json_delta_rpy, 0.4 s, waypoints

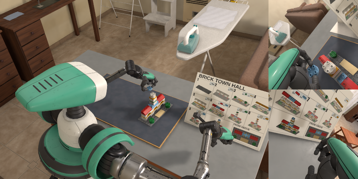R 564 -353 102, 1 1 -100, 98 -22 1, 19, tips 17 23 106, 17 70 108, 6 43 74, -10 40 66, -21 39 60. L 565 138 160, 0 -1 -100, -99 12 0, 16, tips 17 -25 107, 17 -67 108, 6 -45 63, -10 -41 57, -22 -41 51. Base. Camera -217 -744 1148, 46 61 -64, 75 -65 -8

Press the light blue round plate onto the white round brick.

{"right": {"position": {"x": -0.1, "y": -0.2, "z": 0.0}, "grip": 0.20, "thumb": {"thumb_x": 0.4, "thumb_y": -0.5, "thumb_z": 0.3}, "index": {"index_x": 0.1, "index_y": 0.7, "index_z": 0.0}, "middle": {"middle_x": 0.0, "middle_y": -0.1, "middle_z": 0.7}, "ring": {"ring_x": 0.0, "ring_y": 0.0, "ring_z": 0.1}, "little": {"little_x": 0.1, "little_y": 0.0, "little_z": 0.1}}, "left": {"position": {"x": -12.2, "y": -37.7, "z": 3.0}, "rotation": {"roll": 0.2, "pitch": 0.2, "yaw": 14.9}, "grip": 0.01, "thumb": {"thumb_x": -0.1, "thumb_y": -5.7, "thumb_z": -2.8}, "index": {"index_x": 1.2, "index_y": 7.1, "index_z": -2.8}, "middle": {"middle_x": 0.0, "middle_y": 0.4, "middle_z": 0.3}, "ring": {"ring_x": -0.3, "ring_y": -0.3, "ring_z": -0.1}, "little": {"little_x": 0.2, "little_y": -0.5, "little_z": -0.6}}}
